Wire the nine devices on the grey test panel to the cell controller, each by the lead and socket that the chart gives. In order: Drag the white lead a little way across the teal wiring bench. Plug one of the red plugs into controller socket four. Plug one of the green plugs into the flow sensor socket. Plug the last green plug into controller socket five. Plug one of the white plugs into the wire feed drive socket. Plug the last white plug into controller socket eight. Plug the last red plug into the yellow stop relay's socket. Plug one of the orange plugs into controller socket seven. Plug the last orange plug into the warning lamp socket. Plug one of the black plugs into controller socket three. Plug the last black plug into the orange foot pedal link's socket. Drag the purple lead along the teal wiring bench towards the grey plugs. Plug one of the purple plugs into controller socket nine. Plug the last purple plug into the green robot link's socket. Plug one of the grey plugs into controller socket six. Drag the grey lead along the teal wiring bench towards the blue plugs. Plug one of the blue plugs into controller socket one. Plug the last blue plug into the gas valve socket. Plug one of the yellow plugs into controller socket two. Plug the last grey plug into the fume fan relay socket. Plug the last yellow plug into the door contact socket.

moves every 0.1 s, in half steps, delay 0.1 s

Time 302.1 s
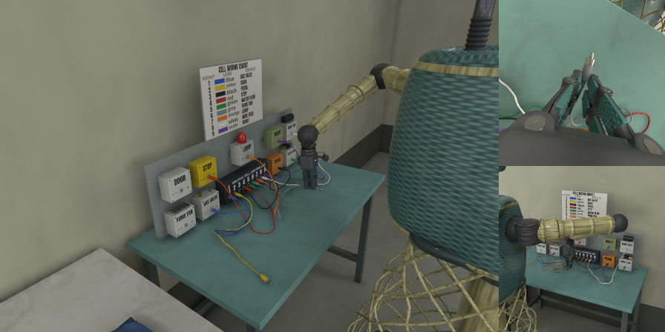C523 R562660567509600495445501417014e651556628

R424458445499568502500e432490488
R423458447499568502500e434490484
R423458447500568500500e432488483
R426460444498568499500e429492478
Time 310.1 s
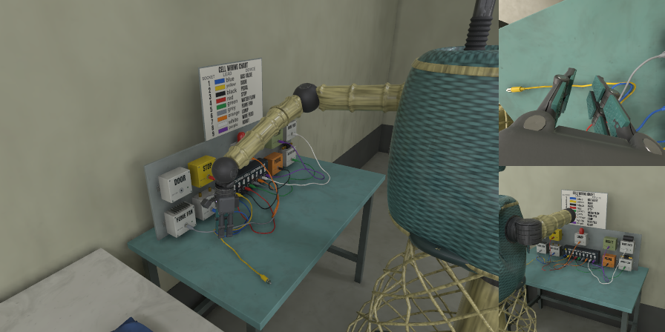C523 R474662485492600498465499594031e557565568

R533498471500432500500e500500500
R535500470500432500500
R536502468498432499500e500502500
R535498470498434499500e500504500
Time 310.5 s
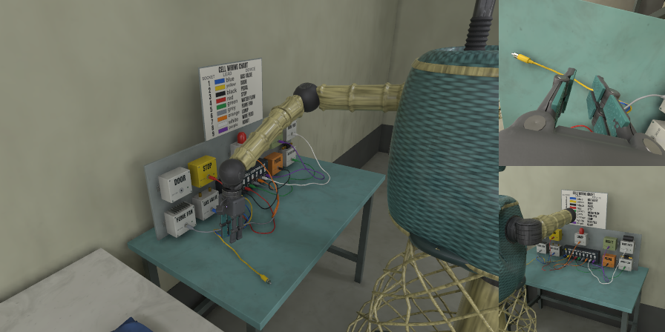C523 R482662478494600494424499565031e558565569

R535500470500434500500e499504497
R535504470500432500500e497506495
R536510468498432499500e496510492
R537518466498432499500e492508487
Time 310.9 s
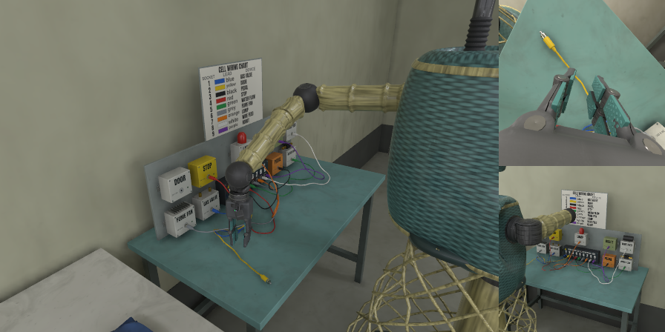C523 R489662471498600492402499520031e557565568

R539528465498434499500e489512482
R539536465500436500500e491522482
R539540467500438500500e489524477
R535538472498448499500e493524483
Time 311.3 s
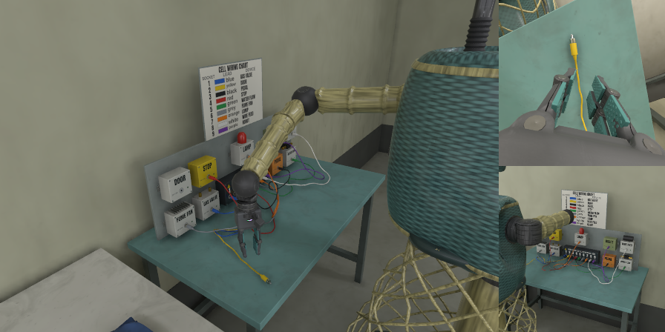C523 R498669463503600492406500465031e555570564

R527530477498460499500e494520485
R518520485500472500500
R510514489500482500500
hold
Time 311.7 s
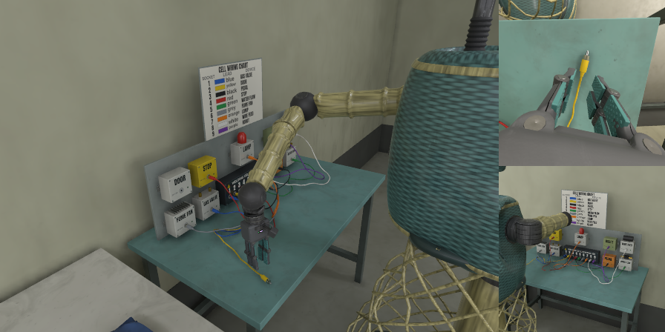C523 R504675459506600493420500440031e554572561

hold
hold
R502510501
R502524501
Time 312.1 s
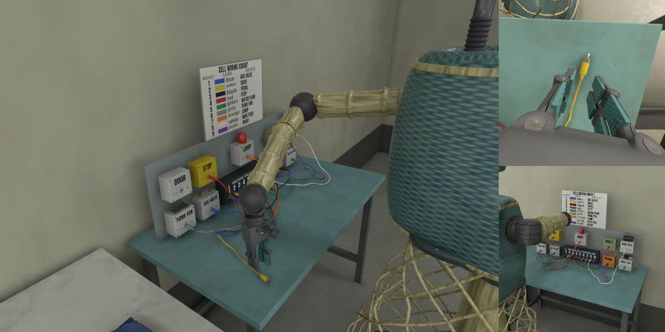C523 R504675458506600492421500439031e554572561

R503540499500502500500e500526494
R503548499e502532494
R503542499500502500500e502528494
R502530501e503522497
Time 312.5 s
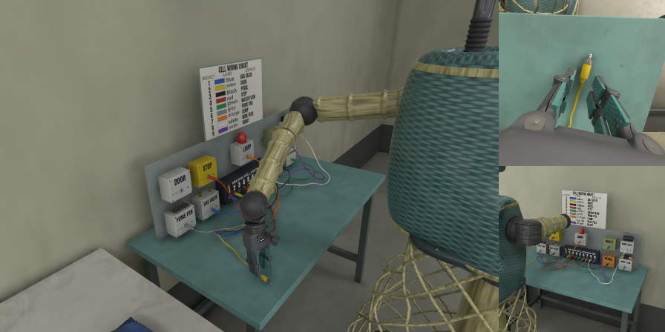C523 R504684458506600492420500440031e554579559

R502516501e501508498
Re500502500
R500506500500500500490
R500506500500500500490
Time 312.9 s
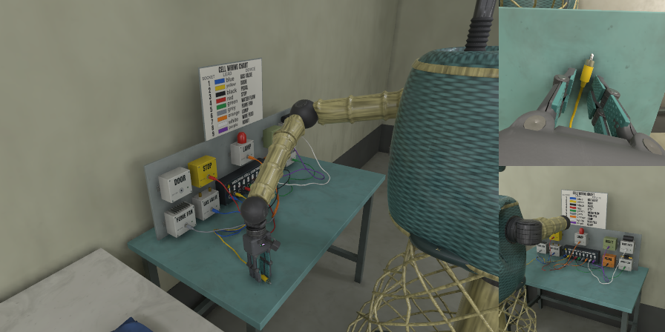C523 R504687458505600493420500440031e554579559

R500506500499500497490
R500506500499500497479
hold
hold
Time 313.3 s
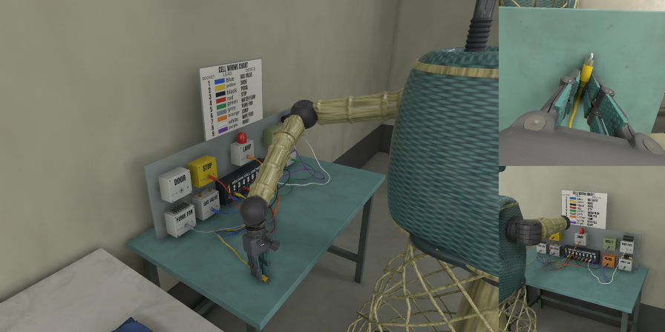C523 R504687458506600493420500440014e554579559

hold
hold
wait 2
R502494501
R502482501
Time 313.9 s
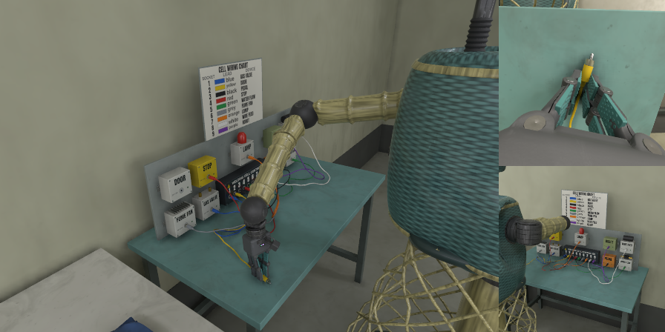C523 R504686459506600492420500440014e554579559

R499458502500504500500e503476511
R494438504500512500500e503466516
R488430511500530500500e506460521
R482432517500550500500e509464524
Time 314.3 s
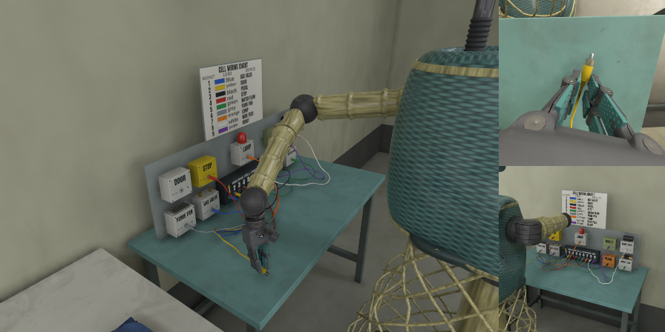C523 R504677459505600492416500446015e554575561

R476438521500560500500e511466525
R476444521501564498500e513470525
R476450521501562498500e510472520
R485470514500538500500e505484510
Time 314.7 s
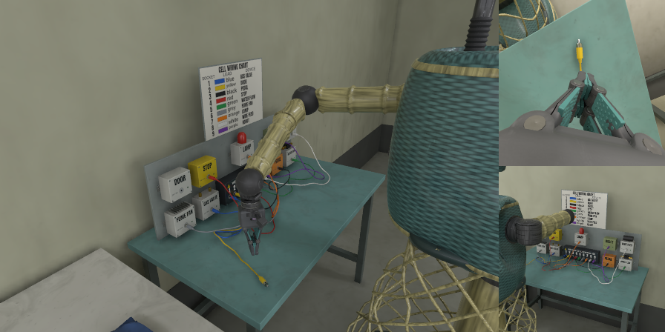C523 R499663464501600490401500488000e556567566

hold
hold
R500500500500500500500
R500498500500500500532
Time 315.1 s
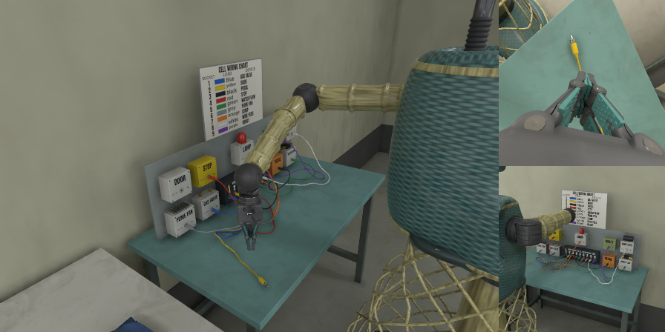C523 R497661465500600490400500499000e557565568

hold
hold
hold
hold
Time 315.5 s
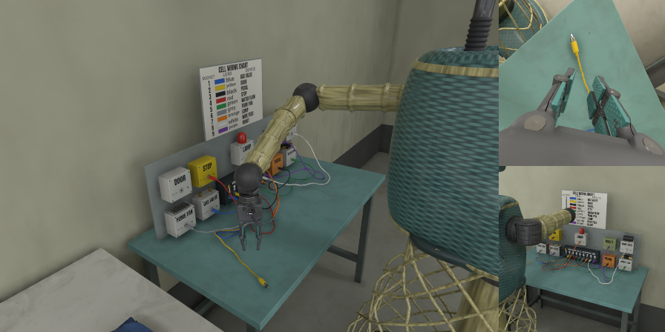C523 R497661465500600490400500499032e557565568

hold
hold
hold
R503500499
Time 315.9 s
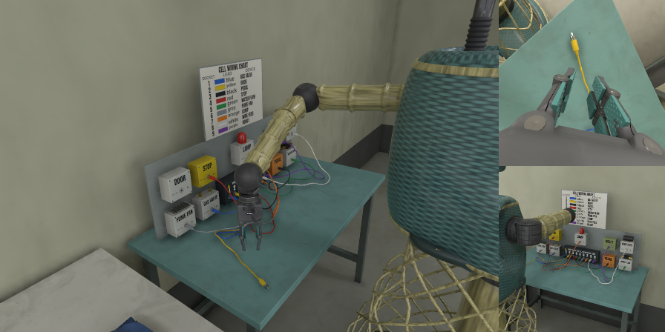C523 R497661465500600490400500499032e557565568

hold
hold
hold
hold
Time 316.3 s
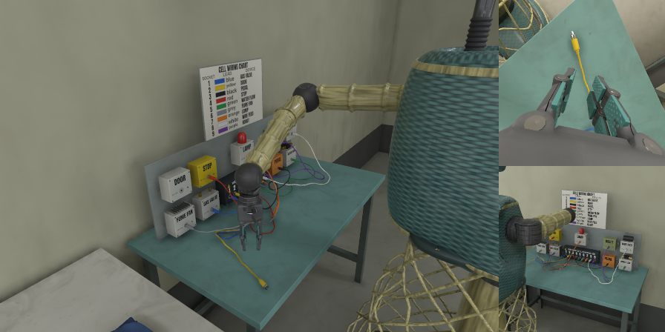C523 R498661465500600490400500499032e557565568

hold
R500500500
hold
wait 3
R501504496500496500500
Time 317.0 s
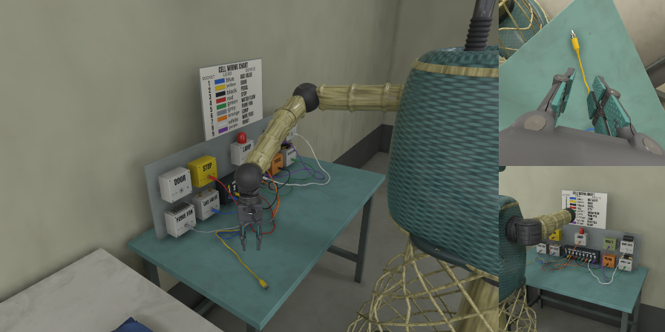C523 R498661465500600490400500499032e557565568

R503508491500490500500
R508514484500478500500
R512522477502468501500e488514479
R515532467502458501500e484520472
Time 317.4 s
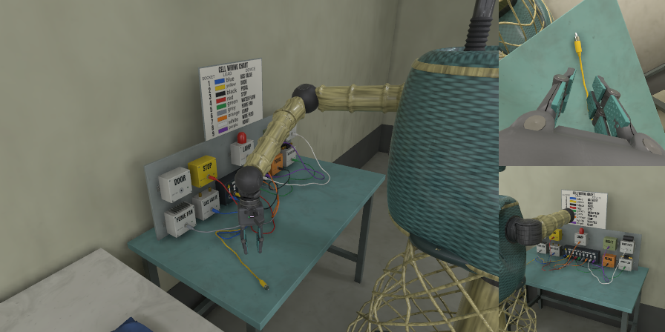C523 R499664462501600491401500484032e555566565

R518540464502452501500e484524467
R517542463502456501500e484526465
R515540467500464500500
R512530477500474500500
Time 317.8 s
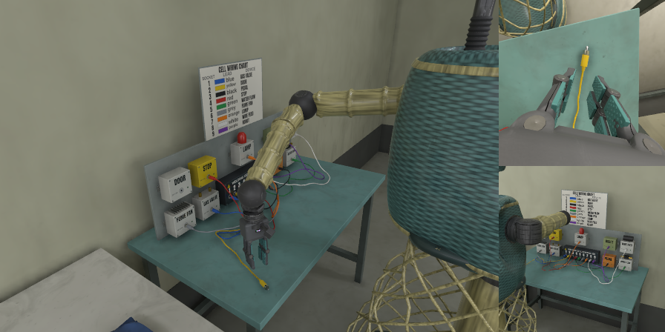C523 R502672455504600493410500456032e553570560

R509518486500484500500
R504508493
hold
hold
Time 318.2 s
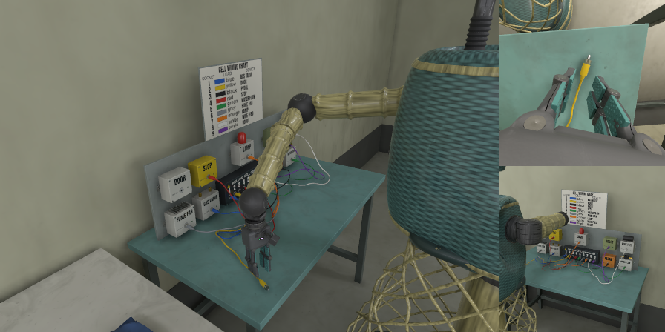C523 R504676452505600493415500447032e551573556

R500510500
R498524499499502502500
R498540499e500526494
R500550500500502500500e501534492
